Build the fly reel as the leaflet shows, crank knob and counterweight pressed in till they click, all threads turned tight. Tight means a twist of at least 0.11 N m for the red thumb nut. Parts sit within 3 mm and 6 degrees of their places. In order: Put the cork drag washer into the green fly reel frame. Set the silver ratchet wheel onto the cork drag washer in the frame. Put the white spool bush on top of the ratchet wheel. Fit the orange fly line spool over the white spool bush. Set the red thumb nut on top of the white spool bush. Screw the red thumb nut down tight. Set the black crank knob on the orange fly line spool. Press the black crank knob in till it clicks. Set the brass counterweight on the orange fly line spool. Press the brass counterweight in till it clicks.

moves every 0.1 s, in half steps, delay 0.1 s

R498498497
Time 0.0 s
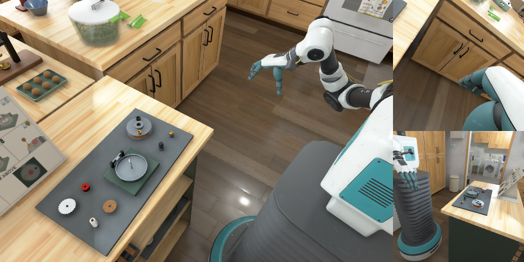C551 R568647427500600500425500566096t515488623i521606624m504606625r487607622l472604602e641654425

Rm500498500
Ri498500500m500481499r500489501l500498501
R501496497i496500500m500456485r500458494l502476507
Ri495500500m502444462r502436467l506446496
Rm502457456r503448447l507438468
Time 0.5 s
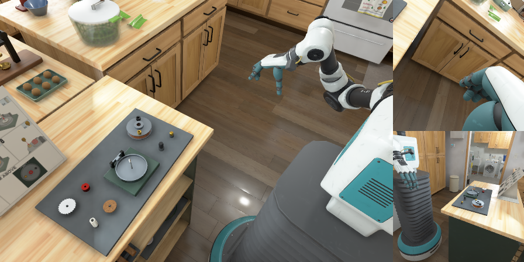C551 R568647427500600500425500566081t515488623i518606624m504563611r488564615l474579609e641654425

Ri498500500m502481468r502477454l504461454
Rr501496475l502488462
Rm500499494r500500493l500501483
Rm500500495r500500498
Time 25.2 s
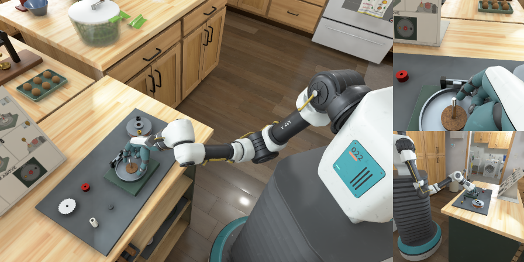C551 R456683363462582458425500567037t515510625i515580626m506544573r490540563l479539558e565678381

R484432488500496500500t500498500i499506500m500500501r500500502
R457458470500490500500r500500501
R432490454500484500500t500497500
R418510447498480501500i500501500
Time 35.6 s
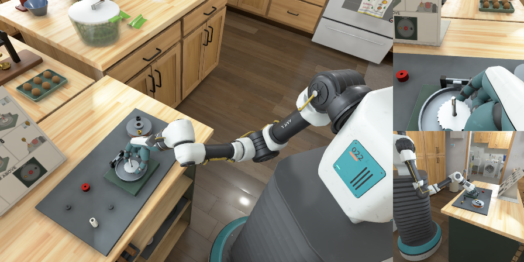C551 R456686363462581456425500566026t515518624i515573625m506545563r490543556l478542551e567679382

Rt500498500i500502500
Rt500496500i500504500
Rt500492500i500510500m500499503r500499502l500499501
Rt499491500i500510500m500499506r501497503l501498505
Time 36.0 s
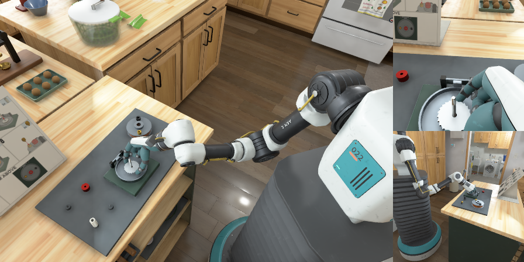C551 R456686363462581456425500566032t515514624i515577625m506545563r490543556l478542551e567679382

Rt499491500i500510500r500498506l500499503
Rm500500506r500499504l501498505
R501488498m500500505r500500503l500500503
R501466498t499500500i500500499m500499505r500500505l501499505
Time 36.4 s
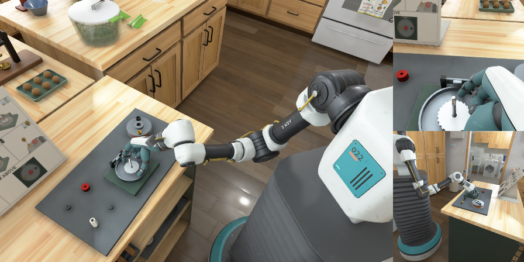C551 R456686363462582457425500566044t515506624i515587625m506544571r490540561l478540556e567679382

R499440496t500508500i500495500r500500504l501499503
R498422494500498500500t501514500i501489500m500500498r500500501l501500499
R489428474500490500500t500509500i500490500m500500501r500500501l500500501
R473448445499478502500t500510500i500488500r500500501l500500501
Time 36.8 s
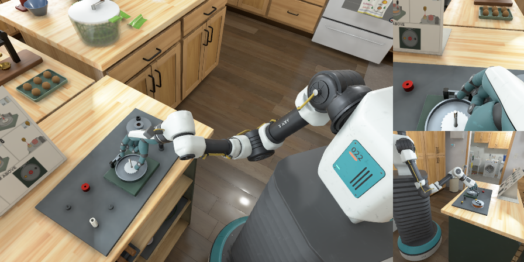C551 R455673361463581456423500564029t515517624i515578625m506544572r490540564l479539558e560677381

R460476422497468503500t500499500i500499500
R457492416495466503500t500504499i500495499m500500499r500500499l501500499
R460504422495468503500t500503500i500496500m499500500r500500501l501500500
R464512429495470503500i500496500m500500501
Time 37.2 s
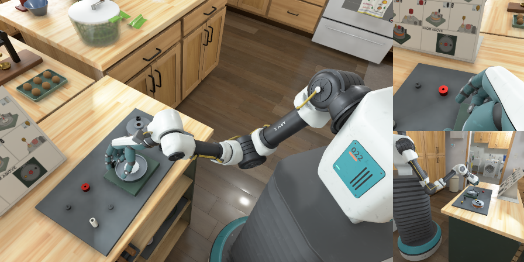C551 R447671345472579446411500545022t515520624i515572625m506543573r490540565l479539559e552674370

R468518436497474503500t500503501i500498501m500500501r500500501l500500501
R472518443496476501500t500503500i500497500
R476518448496480501500t501509498i501491498m500500498r500500497l500500498
R480514456496482501500t500501500i500499500m500501500r500500499l500500499
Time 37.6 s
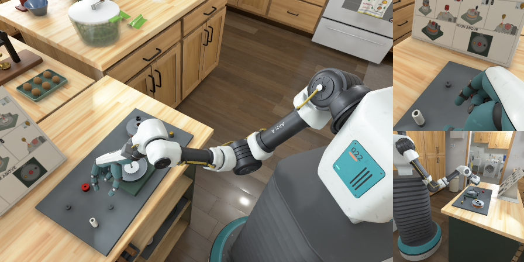C551 R441675333482578440404500529015t515525624i516568625m506543574r490540566l479539560e547671364

R484512463497486503500r500500501l501500500
R486508471499488502500m500500501r500500502l500500501
R492504479498492501500r500500501
R497498488
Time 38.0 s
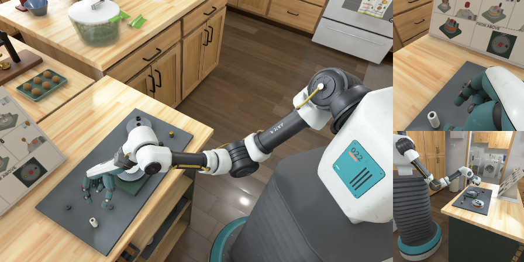C551 R438678327487577437402500520017t515524625i516569626m506544574r490540566l479539560e544669362

R501498498500500500500
hold
hold
R502506491t500503500i500498500
R499518482t500502500
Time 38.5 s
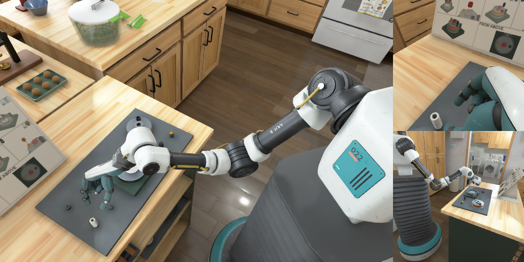C551 R437678326487577437402500520017t515524625i516569626m506543574r490540566l479539560e544669361

R498526476
R497526474
R500522475i499500500
R499520480
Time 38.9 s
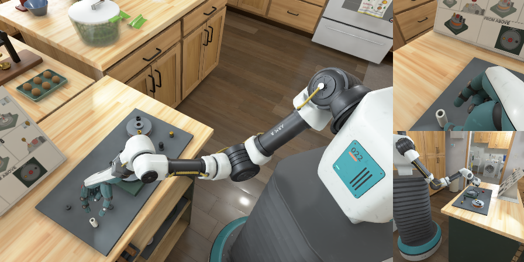C551 R437684322487577437402500520014t515526625i516567626m506543574r490540566l479539560e544669357

R499516482
R500514485
R501510487
R499506490
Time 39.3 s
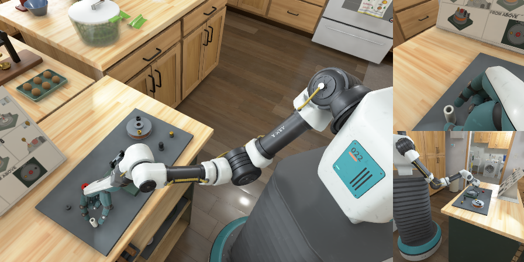C551 R436688318487577437402500520014t515526625i515567626m506543574r490540566l479539560e545669354

R500502494
hold
hold
Rt500506500i501494500
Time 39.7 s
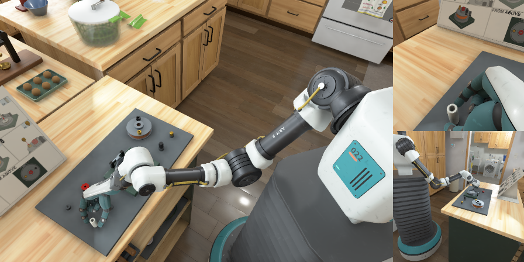C551 R436689317487577437402500520014t515526625i515567626m506543574r490540566l479539560e545669354

hold
Rt500506500i501494500
Rt500505500i500494500
Rt500505500i500494500
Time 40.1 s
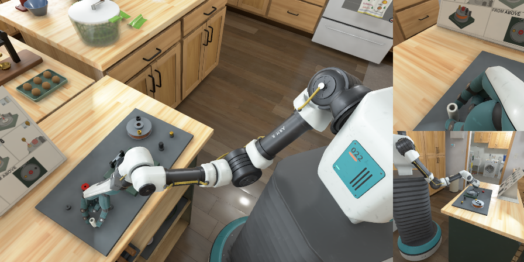C551 R436689317487577437402500520005t515532625i516561626m506543574r490540566l479539560e545669354

Rt500501500i500494500
Rt500504499i501496499
Rt500509497i501492497m500500499r500500498l500500499
Rt501515495i502488495m500500497r500500497l501500497
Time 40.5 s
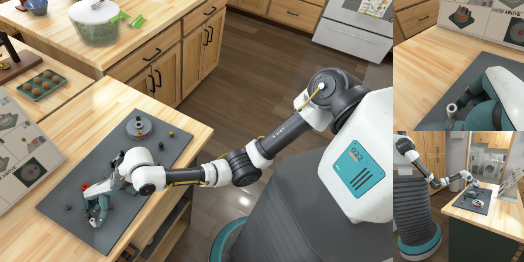C551 R436689317487577437402500520003t515533625i516558626m506543574r490540566l478539559e545669354

Rt501515495i502487495
Rm500500497r500500497
Rm500500497r500500497l501500497
Rm500500497
Rm500500497r500500497
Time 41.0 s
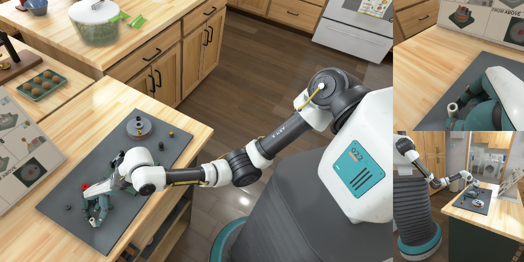C551 R436689317487577437402500520002t515534624i516558626m506544570r490540562l479539555e545669354

Rm500500497r500500497l500500498
hold
R502492499m500500497r500501497l500501498
R502484499
R504468499m500500497l500501499
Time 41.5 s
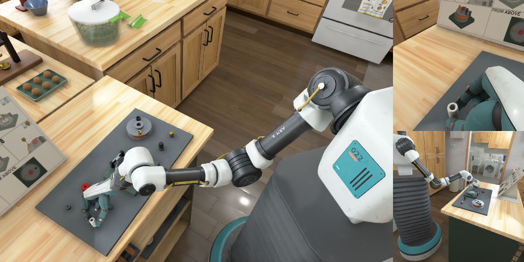C551 R436688317487577437402500520002t515534624i516558626m507544566r491540558l479540552e544669354

R505452503
R511444518500508500500m500501498r499501499l500501499
R524448543500520500500
R537458567500530500500
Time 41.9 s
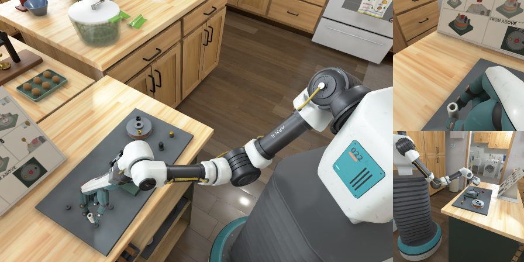C551 R437679320484576437403500524002t515534624i516558626m507544563r490541557l479541551e545670355

R545466581500536500500t502513496r500502499l500501500
R546472587500538500500
R546478585502538499500
R540480580502536499500
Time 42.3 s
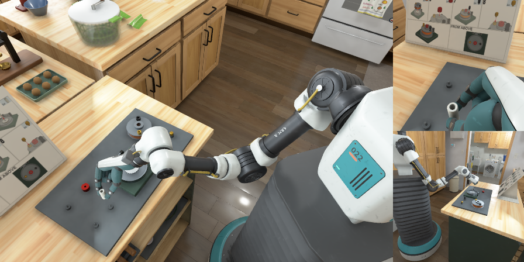C551 R445673337469576443412500548002t515534625i516558626m507545563r490543556l478542551e553675362

R539480575500534500500
R535480567500532500500
R533482560500528500500
R527484549502524499500
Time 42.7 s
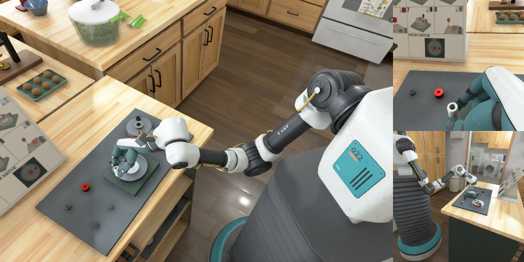C551 R452670352457576452426500567002t515534625i516558626m507545563r490543556l478542551e559677370

R523488541502520499500
R519488534500516500500
R516490529500514500500
R511492520500510500500
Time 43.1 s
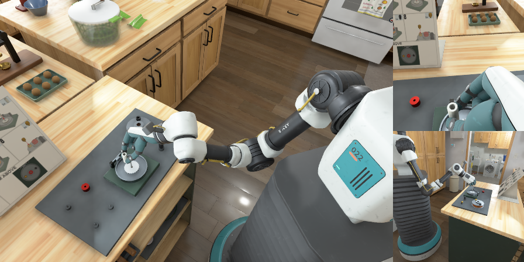C551 R456668361451576458435500576002t515534625i516558626m507545563r490543556l478542551e561678374

hold
hold
hold
hold
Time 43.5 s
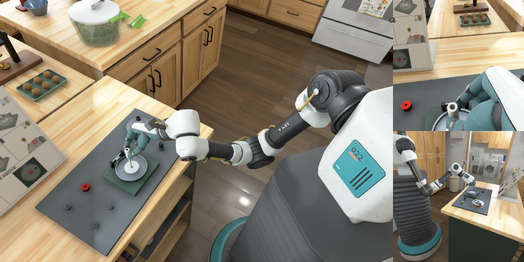C551 R456667363449576460438500578002t515534625i516558626m507545563r490543556l478542551e561678375

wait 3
R501498498
R501502498
R501506498
R502506499
R502504499
